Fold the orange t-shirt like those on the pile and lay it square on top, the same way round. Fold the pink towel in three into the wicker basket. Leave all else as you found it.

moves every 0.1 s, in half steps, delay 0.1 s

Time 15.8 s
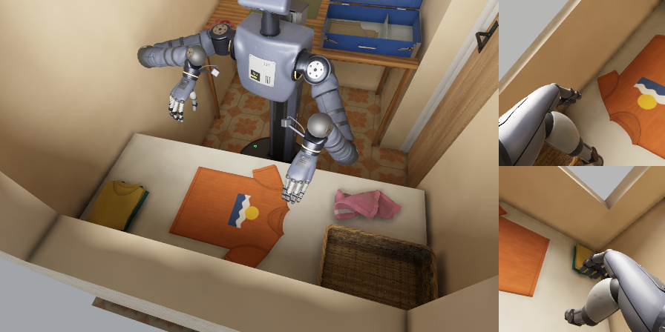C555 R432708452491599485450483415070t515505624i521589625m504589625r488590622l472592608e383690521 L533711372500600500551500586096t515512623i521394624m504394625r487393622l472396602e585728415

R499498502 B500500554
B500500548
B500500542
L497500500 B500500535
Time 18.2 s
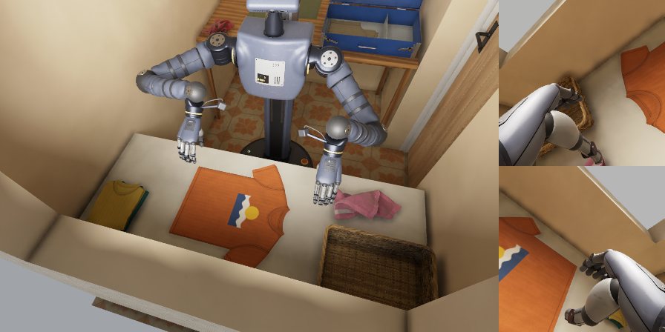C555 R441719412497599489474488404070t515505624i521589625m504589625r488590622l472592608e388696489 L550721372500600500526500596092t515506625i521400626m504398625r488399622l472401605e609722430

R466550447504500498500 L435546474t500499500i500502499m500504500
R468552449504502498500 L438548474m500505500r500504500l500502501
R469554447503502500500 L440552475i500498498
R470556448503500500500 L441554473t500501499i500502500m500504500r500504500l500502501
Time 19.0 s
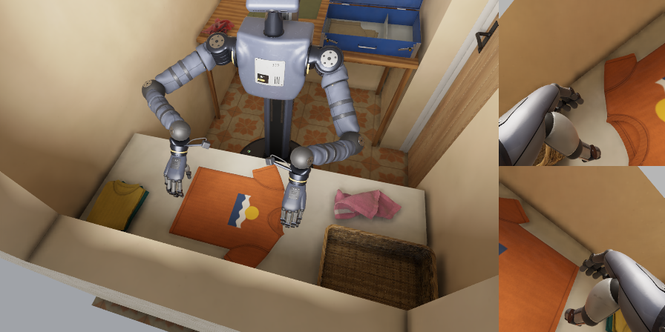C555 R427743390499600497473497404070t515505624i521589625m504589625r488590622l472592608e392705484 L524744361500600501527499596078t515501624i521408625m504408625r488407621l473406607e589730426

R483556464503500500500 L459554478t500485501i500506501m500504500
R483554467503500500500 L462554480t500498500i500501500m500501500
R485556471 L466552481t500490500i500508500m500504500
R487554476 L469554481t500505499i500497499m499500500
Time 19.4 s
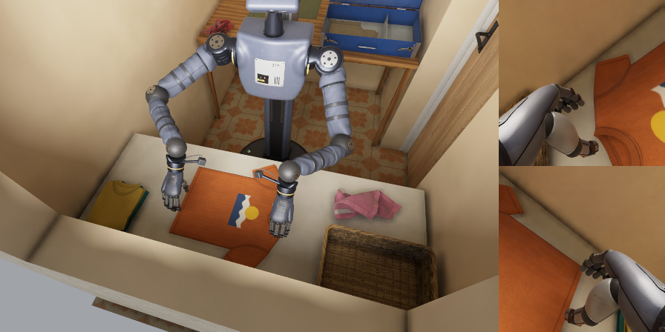C555 R423755382500600500473500404070t515505624i521589625m504589625r488590622l472592608e396708479 L514756356500600501527499596065t515491625i521412626m504411625r488410621l473409608e581733426

R488552480 L475552484i500498500m500499500
R491552482 L478548486m500499500
R495546485 L482544487i500499500
R496538489 L487538491
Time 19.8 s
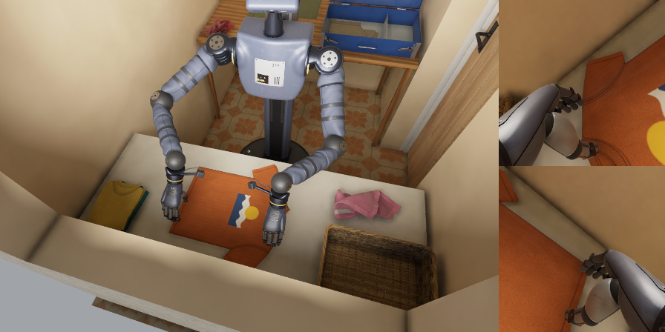C555 R420767377500600500473500404070t515505624i521589625m504589625r488590622l472592608e400713477 L508767352500600501527499596070t515495624i521411626m504411625r488410621l473409608e575735427

R498520493 L493522496
R500506497 L498506499
hold
hold
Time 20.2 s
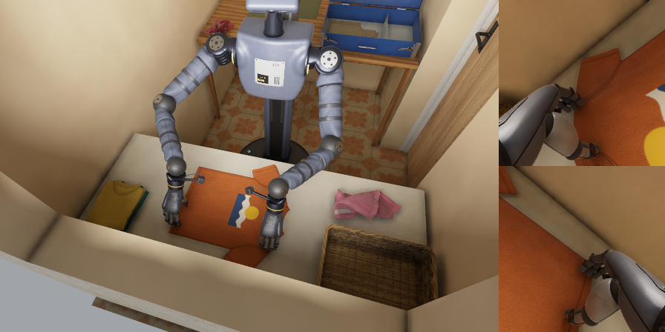C555 R420772375500600500473500404070t515505624i521589625m504589625r488590622l472592608e402715475 L506772351500600500527499596070t515496624i521411625m504411625r488410621l473409608e572736428

hold
hold
R499506502 L500506500
R500510500 L500510500
R500508500 L500508500
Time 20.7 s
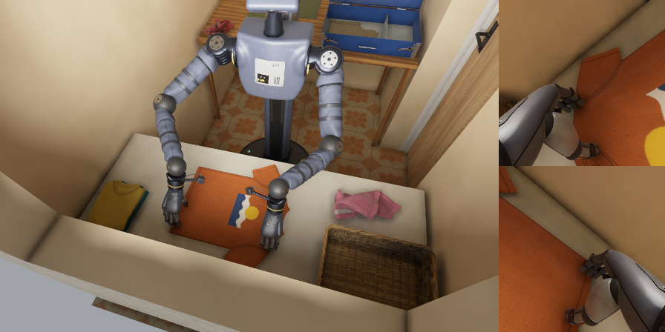C555 R419773375500600500473500404070t515505624i521589625m504589625r488590622l472592608e402715475 L506773351500600500527500596070t515496624i521411625m504411625r488410621l473409608e572736428

hold
hold
hold
R502502501 L500504500
R500506500 L500506500
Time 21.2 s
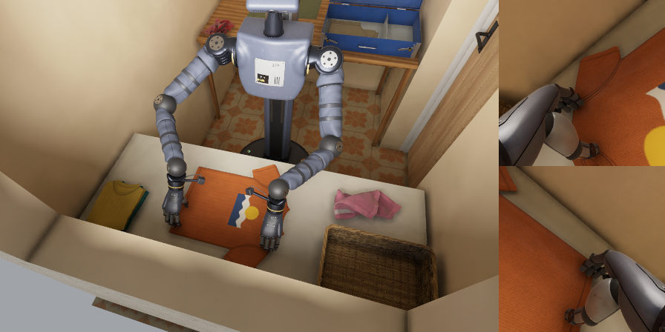C555 R420774375500600500473500404070t515505624i521589625m504589625r488590622l472592608e402716475 L506774351500600500527500596070t515496624i521411625m504411625r488410621l473409608e572736428

R500506500 L500506500
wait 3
Lm500499500
Rm500501500
R500504500 L500502500
R500506500 L500506500
R500508500 L500508500
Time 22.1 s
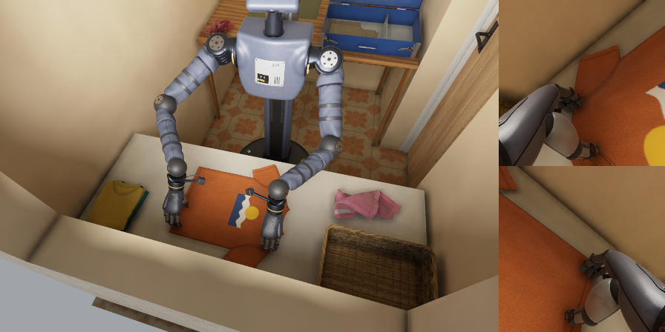C555 R420775375500600500473500404070t515504624i521589625m504589625r488590622l472592608e402716475 L506775351500600500527500596071t515496624i521411625m504411625r488410621l473409608e572736428

L500506500500500500500
hold
Rm499500501
hold
Rt500505500i500498500m500499500r500494500l500494501 Lt500495500i500502500m500501500r500506500l500505501
Rt501513500i500494500m500497500 Lt501486500i500507500m500504500
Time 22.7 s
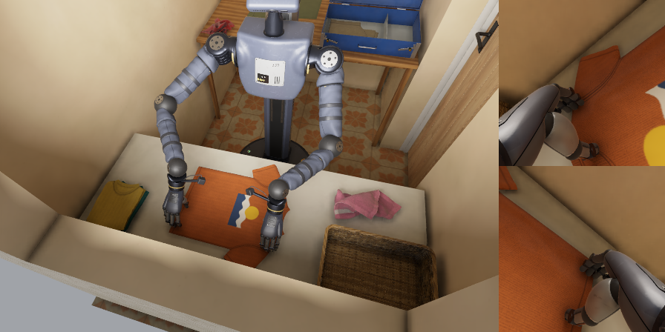C555 R420775375500600499473499404070t515504624i521589625m504589625r488590622l472592608e402716475 L506775351500600500527500596071t515496624i521410625m504410625r488410621l473409608e572736428

Rt501521499i500490500m500494500 Lt501476499i500512500m500507500
Rt501520499i500490500m500493500r500497500l500497500 Lt501477498i500512500m500508500r500504500l500503500
Rt501518497i500489499m500491499r500495500l500495500 Lt501481497i500512499m500509499r500506500l500506500
Rt500509498m500492499r500492500l500492500 Lt500491498i500509499m500509499r500510500l500510500
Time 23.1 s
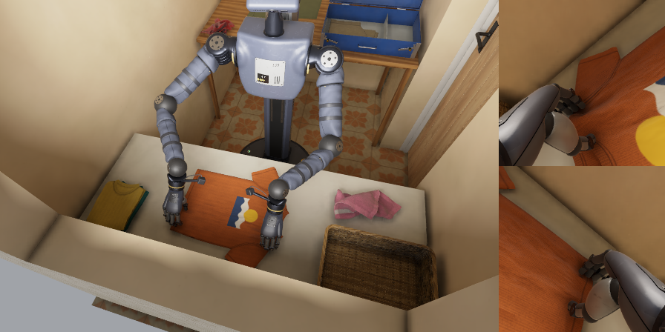C555 R420775375500600500473500404048t516520624i521581625m504585625r488584622l472585609e402716475 L506775351500600500527500596045t516478624i521420625m504416625r488416621l473414609e572736428

Rt500503499m500495500l500495500 L500506500t500499500m500506500r500507500l500507500
Rt499493502i500500501m500500501r500499500l500499500 Lt499508502i500499501m500500501r500501500l500501500
Rt499486502i500505501m500503501r500504500l500505500 Lt499516502i500494501m500495501r500495500l500494500
Rt499485502i500506501m500504501r500506500 Lt499517502i500492501m500494501r500493500
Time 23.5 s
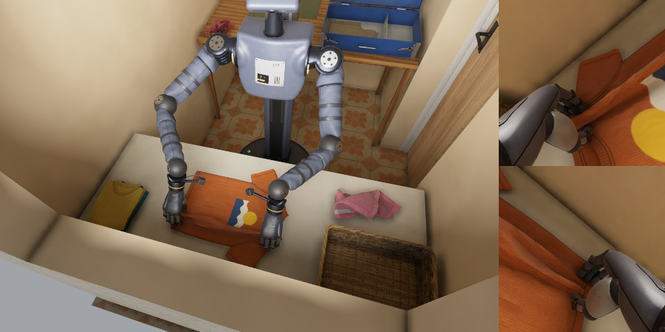C555 R420775375500600499473499404035t516527623i521576625m504578624r488577622l472579609e402716475 L506775351500600499527501596031t516471623i521426625m504424625r488424622l473423609e572736428

Rt500486501i501506500m500504501l500504500 Lt500515500i500491500m500494500l500495500
Rt500489501i501505500 Lt500511500i500493500m500496500
Rt500491500m500503501 Lt500508500i500495500
R500508500t500493500i500503500 Lt500506500m500498501
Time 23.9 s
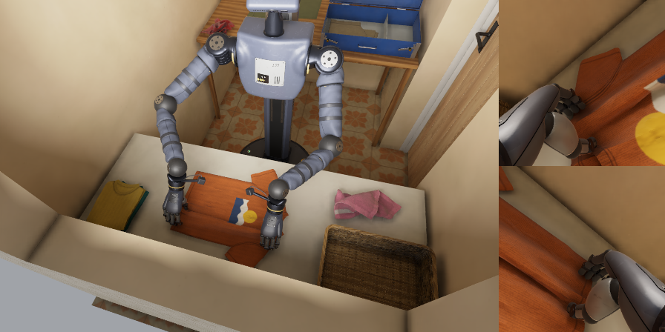C555 R420775375500600499473500404053t515513625i521582625m504581625r488583622l472584609e402716475 L506775351500600500527500596055t515488624i521418625m504418625r488418622l472416609e572736428

Rt500504500i500498500m500499500r500494500l500494500 Lt500495500i500501500m500500501r500505500l500505500
Rt501517499i500493500m500497500 Lt501482499i500508500m500504500
Rt502530495i500486499m500493499 Lt502469495i500515498m500507499
Rt502535491i499483497m500491498 Lt502466491i500518497m500510498r500503500l500502500
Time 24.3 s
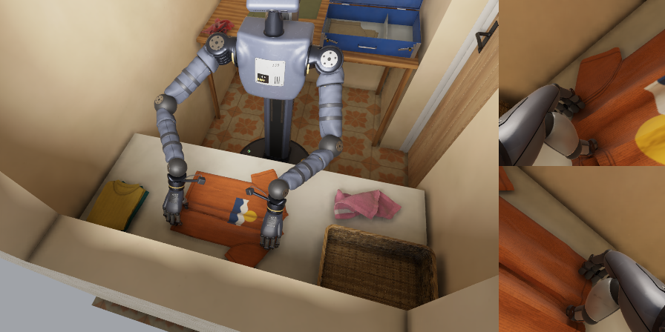C555 R420775375500600500473500404054t515512625i521581625m504581625r488578622l472580609e402716475 L506775351500600499527501596053t515486624i521419625m504418625r488421622l472419609e572736428

Rt501523494i499486498m500490499r500494500l500495500 Lt501479494i500514497m500509498r500506500l500506500
Rt500505499i500492499m500493500r500492500l500492500 Lt500496500i500507500m500507500r500508500l500508500
Rt499495503i500498500r500492500l501492500 Lt499506504i500502501r500508500l500508500
Rt499490504i500501501m500499501r500497500l501497500 Lt499510504i500498501m500500501r500503500l500503500
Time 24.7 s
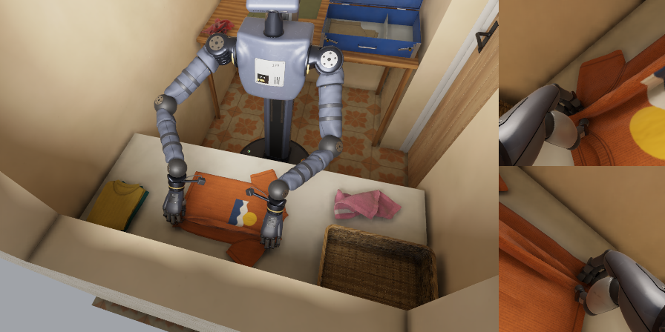C555 R420775375500600500473500404010t517543618i520565624m504570624r488572622l472574609e402716475 L506775351500600500527500596010t517457618i521435623m504429623r488427622l472425609e572737428

Rt499485504i500506501m500503501r500503500l500503500 Lt499515504i500494501m500497501r500498500l500497500
Rt499482503i500509501m500506501r500506500l500506500 Lt499518503i500491501m500495501r500494500l500494500
Rt499483503i501509501m500506501l500506500 Lt499515502i500491501
Rt499485502i501507501m500505501 Lt499513501i500492501m500496501
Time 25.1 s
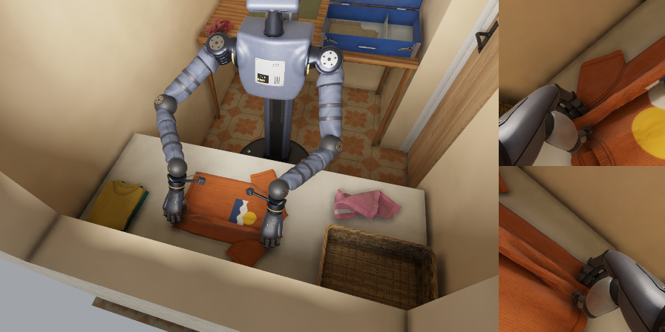C555 R420775375500600500473500404024t516531622i521569625m504571624r488572622l472574609e402716475 L506775351500600500527500596026t516471623i521432624m504429624r488428622l472426609e572736428

Rt499487502i501505501m500504501 Lt500510501i500494501m500497501
Rt499488501 Lt500508501i500495501m500497501
Rt499496501i500498500m500498500r500498500l500497500 Lt500500501i500500501m500501501r500502500l500502500
Rt500508499i499495499r500495500l500495500 Lt501488499i500504500m500502500r500505500l500505500
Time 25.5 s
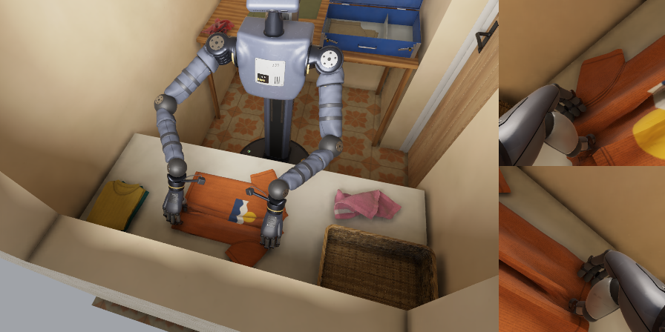C555 R420774375500600500473500404041t515520624i521576626m504575625r488575622l473577609e402716475 L506775351500600500527500596043t515483624i521425625m504426625r488425622l472423609e572736428

Rt501520496i499490498m500495499 Lt502475495i500511498m500505499
Rt503529492i499487497m500494498 Lt503466490i500517496m500509498r500504500l501504500
Rt503528491i500487497m500493498r500498500l500498500 Lt502476492m500509498r500504500l501504500
Rt502517494i500490498m500493499r500497500l500496500 Lt500491497r500505500l500505500
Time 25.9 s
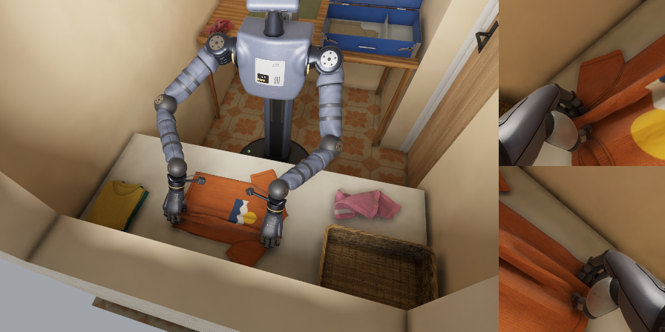C555 R420775375500600500473500404018t516535621i520567624m504571624r488570622l473572609e402716475 L506775351500600500527500596014t517461621i521434624m504430624r488430622l472428609e572736428

Rt500502500i500496500r500495500l500495500 Lt499503502i500503500m500503500r500506500l500506500
Rt499497502i500497500m500498501r500495500l500495500 Lt499506503i500501501m500501501r500505500l500505500
Rt499496503i500498500m500499501r500495500l500495500 Lt499508503i500500501r500504500l500504500
Ri500497500m500499501 Lt499505502i500501501m500501501r500503500
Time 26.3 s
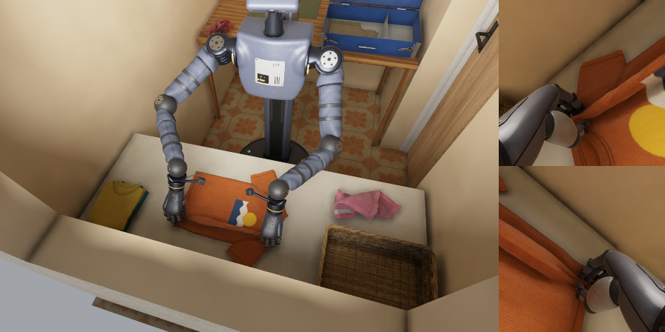C555 R420775375500600500473500404003t517546618i521562624m504565623r488565622l472567610e402716475 L506775351500600500527500596004t517457620i521439623m504436623r488436622l472435610e572737428

Rt500501501i500497500m500498500 Lt500500501i500501500m500502500l500502500
Rt500505498i500495499m500497499r500498500l500498500 Lt500496499i500503499
Rt501511496i500492498m500495499r500498500l500498500 Lt501486495i500508498m500505499r500502500l500502500
Rt501514494i500490497m500494499r500498500l500498500 Lt502481491i499511496m500507498
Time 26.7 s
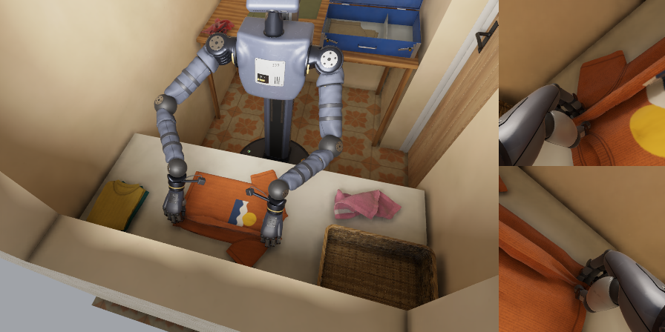C555 R420775375500600500473500404002t517545620i521561624m504562623r488561622l472563609e402716475 L506775351500600500527500596005t516459621i521440624m504438624r488439622l472438609e572736428

Rt502517492i500487496m500494499l500498500 Lt502481491i499512496r500502500l500502500
Rt502519490i499486495m500494498r500498500l500498500 Lt502481490i499513495m500506498r500502500
Ri499485495m500493498l500498500 Lt503480490m500506498l500502500
Rt502520490r500498500 Li500514495r500502500
Ri499484494r500498500l500498500 Lm500507498
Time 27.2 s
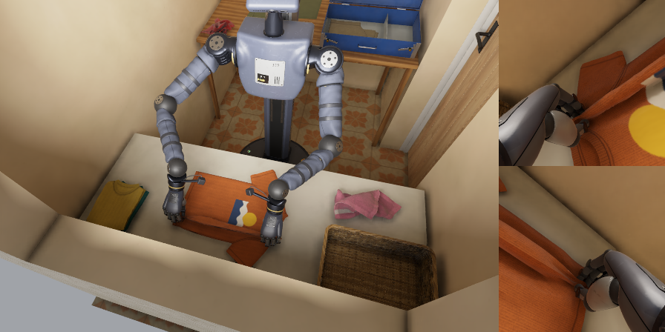C555 R420775375500600499473500404000t517546620i521561624m504559623r488559622l472561609e402716475 L506775351500600500527500596000t516456620i520441624m504441624r488442622l472440609e572736428

Rt502520490i499483494m501495498 Lt503480490i500515495l500501500
Rm501494498r500498500l500498500 Lt503479490m501507498r500501500l500501500
Rt502520489 Li499516494r500502500l500502500
Rt502521489i500482494 Lt503478489m501508497
Li499517494
Rm500494497r499499500
R500504500i500482493m500493497l500499500 Lr500501500l501501500
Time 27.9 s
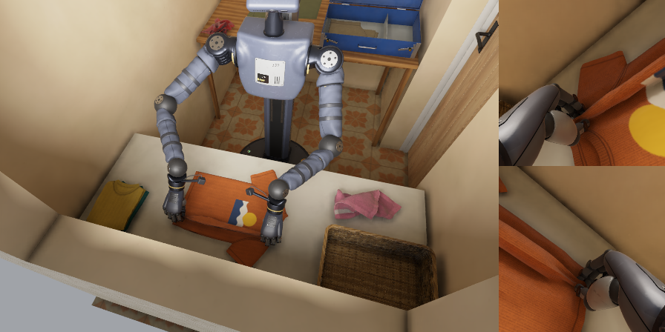C555 R420775375500600499473499404000t517546621i520561625m504558624r488556622l472558609e402716475 L506775351500600500527500596000t516456621i521441625m504442624r488445622l472443609e572736428

R498494499t502522488r500499500 L500492500t503477488m500508497
R498480499i499481493 L500478500i499517493
R498466499r500499500 L500466497r500501500l500501500
R500458500l501499500e491476498 L501458498t502476488m501508497
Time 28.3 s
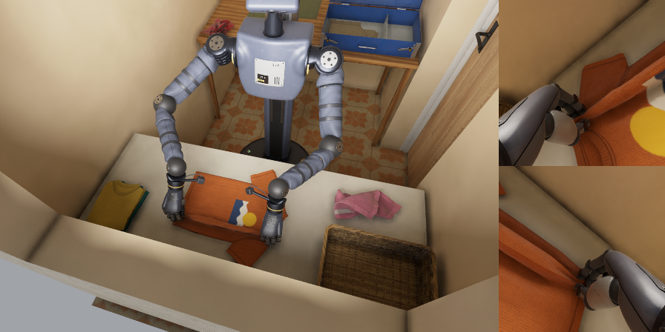C555 R419772375500600500473500404000t517547621i521561625m504557624r488555622l472557609e402716475 L506772351500600500527500596000t517456621i522441625m504442625r488446622l473444609e572736428

R500456500 L501454498t502476488i498518493
R498454499 L501452496m500509496r500501500
R498452496497500500500 L498452496497500500500m500509496l500501500
R497446495493500502500 L498448496493500502500e509482487
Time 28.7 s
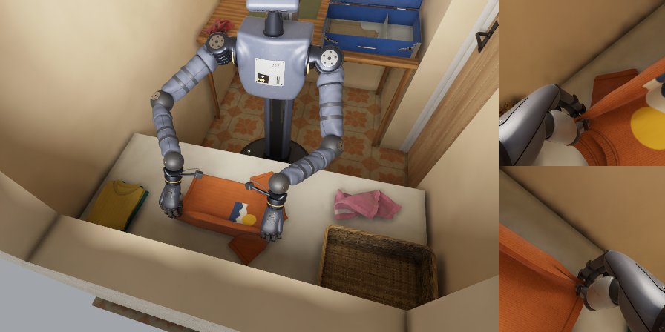C555 R419762375500600500473500404000t516547621i521561626m504557624r487554622l473556609e400711475 L506762350500600500527500596000t517456622i521441625m504443625r488447622l472445609e572733426

R498444496493500502500 L500444494493500502500t503476487i499519492
R498440493493500502500 L500442494493500502500
R498440490492500503500 L497440492492500503500
R496440489492500503500 L496440489492500503500
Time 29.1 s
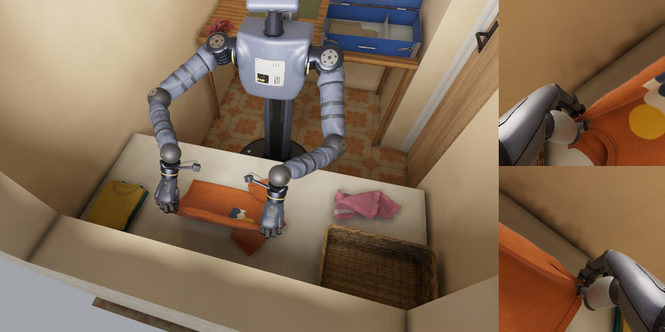C555 R419750373499600494473494404000t516547621i521561626m504557624r487554622l473556609e398707476 L506750349498600494527506596000t516456622i520441625m504443625r488447622l472445609e573729423

R498438487492500501500 L496436486492500501500
R496438486492500501500e495476496 L496436486492500501500
R495438485492500503500e497474495 L496436486492500503500
R495438485492500503500e499474492 L497438485492500503500
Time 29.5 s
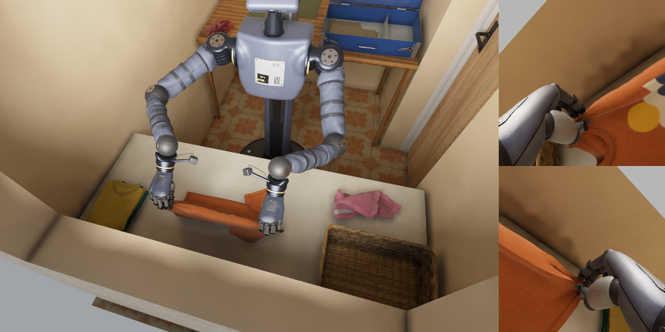C555 R418737370497599488473487404000t516547621i521561626m504557624r487554622l473556609e397703475 L505737345497599488527513595000t516456622i520441625m504443625r488447622l472445609e572724420

R496436483490500502500 L496438483490500502500
R496438483490500502500 L494438482490500502500
R494440482490500502500 L494440482490500502500
R494440479490500502500 L494440479490500502500
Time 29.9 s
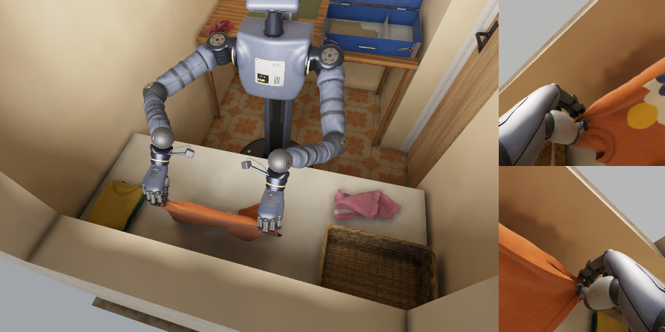C555 R417723366495598481474480406000t516547621i521561626m504557624r487554622l473556609e397698473 L504723341495598481527520594000t516456622i520441625m504443625r488447622l472445609e570718417

R495442478492500503500 L495442478492500503500
R495444478493500502500 L495444478492500503500
R494446476493502502500m501493497 L494446476492500503500
R494448476490502502500 L492448475492500501500
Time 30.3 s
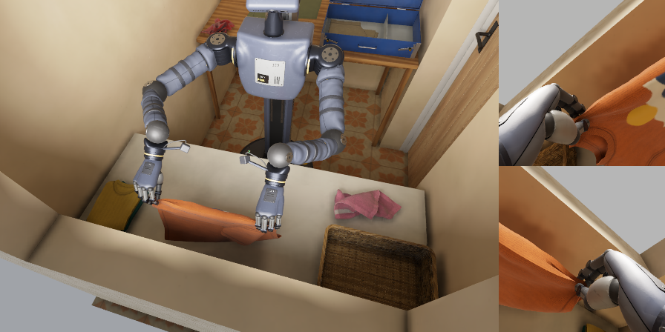C555 R415711361493597475474474407000t516547620i521561626m504557624r487554622l473556609e399694470 L502711336493597475526526593000t516456622i520441625m504443625r488447622l472445609e568712415

R492450475490500502500 L492450475492500501500
R492452475493500502500e513472482 L494452476493500502500
R495454475493500502500 L494456476493500502500
R494458476493500502500 L495458475493500502500
